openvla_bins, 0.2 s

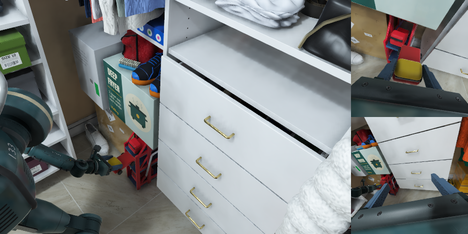R -98 380 720, 45 -38 81, 87 38 -31, 110. L -295 220 1304, 55 1 84, 73 49 -48, 66. Camera 1508, 7 -72 -69

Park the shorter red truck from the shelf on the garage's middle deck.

128 128 128 128 128 128 255 109 125 155 132 137 134 127
